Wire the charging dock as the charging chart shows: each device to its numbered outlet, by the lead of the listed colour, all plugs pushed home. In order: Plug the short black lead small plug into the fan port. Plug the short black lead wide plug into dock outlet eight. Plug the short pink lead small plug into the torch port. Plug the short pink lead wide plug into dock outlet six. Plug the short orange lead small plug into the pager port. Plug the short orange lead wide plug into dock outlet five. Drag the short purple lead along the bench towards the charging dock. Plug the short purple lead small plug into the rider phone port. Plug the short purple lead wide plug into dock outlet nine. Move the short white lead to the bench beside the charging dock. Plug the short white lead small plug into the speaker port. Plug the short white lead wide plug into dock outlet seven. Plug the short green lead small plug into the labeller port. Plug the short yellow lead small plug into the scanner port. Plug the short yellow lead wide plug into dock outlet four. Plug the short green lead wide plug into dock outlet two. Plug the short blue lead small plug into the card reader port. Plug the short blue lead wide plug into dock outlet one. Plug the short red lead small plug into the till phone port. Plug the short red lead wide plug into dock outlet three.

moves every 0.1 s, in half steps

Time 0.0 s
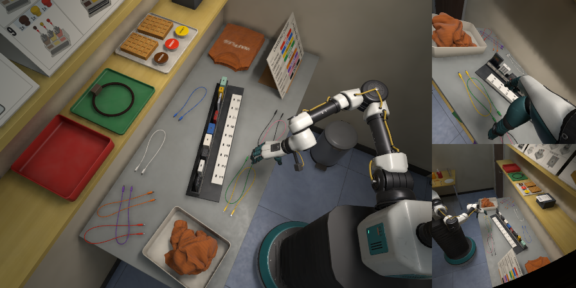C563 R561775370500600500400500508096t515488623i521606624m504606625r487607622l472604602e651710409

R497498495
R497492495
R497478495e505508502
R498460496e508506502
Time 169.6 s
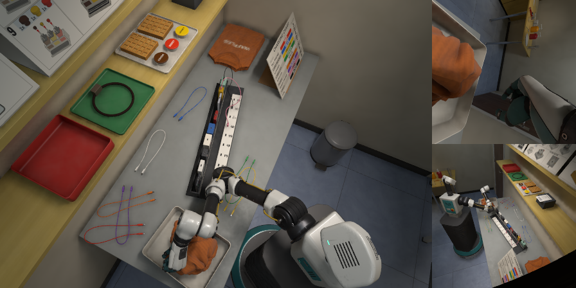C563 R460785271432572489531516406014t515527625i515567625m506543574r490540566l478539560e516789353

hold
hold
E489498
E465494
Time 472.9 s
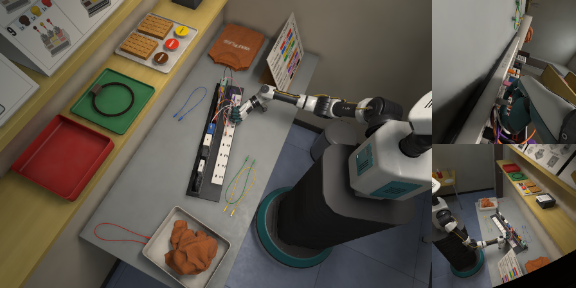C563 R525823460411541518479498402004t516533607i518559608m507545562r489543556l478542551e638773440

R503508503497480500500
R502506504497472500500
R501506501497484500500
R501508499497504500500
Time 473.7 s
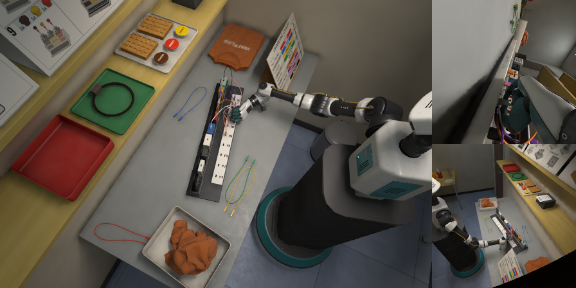C563 R525824461409541511485494401004t515533606i518559608m507545562r489543556l478542551e632771441

R503508500500502500500
hold
hold
hold
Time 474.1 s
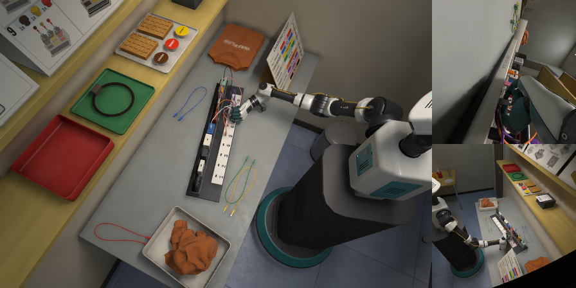C563 R525824461409541512484493401004t515533606i518560609m507545562r489543556l478542551e633771441

R504508498t504511495i503487493
R504510498
R504512498
R503514500
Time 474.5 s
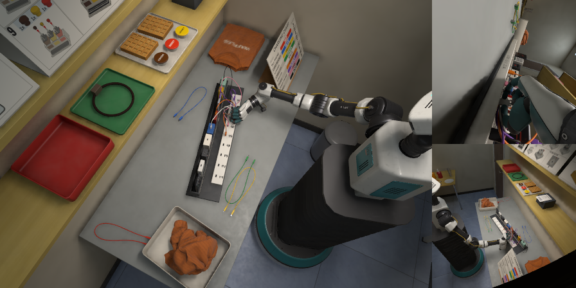C563 R525825461409541512484493401004t515534606i522559609m507545562r489543556l478542551e632771441

hold
hold
hold
R503504500
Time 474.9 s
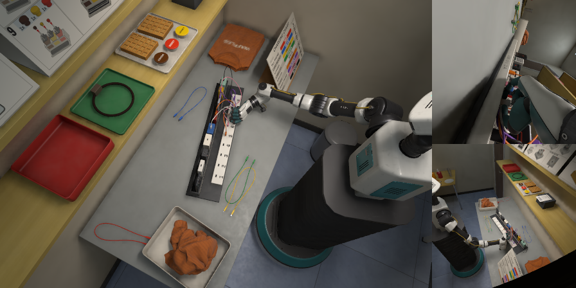C563 R525825461409541512484493401003t515534606i522559609m507545562r489543556l478542551e632771441

R503498500
R503494500
R503492500
hold
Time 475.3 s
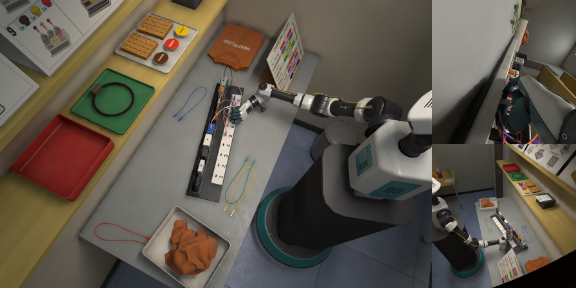C563 R525825461410541512484493402004t516534606i522559609m507545562r489543556l478542551e633771441

hold
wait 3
Rt502510495m500500501l500500501
Rt502503499i498494496m500499505r500500502l500500503
Rt501496501i496504499m500499509r500499505l501499505
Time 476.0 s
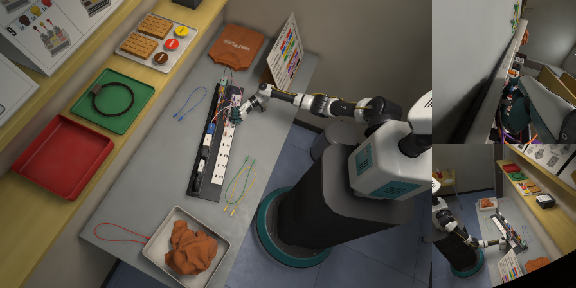C563 R525825461410541512484493402003t516534606i521559609m507544564r489543557l478542552e633771441

Rt501494500i496507499m500500508r501498506l501498504
Rt501493500i497508499m500500506l500499503
Rt501494500m500500504r500500503
Ri499502500r500500502l500500502
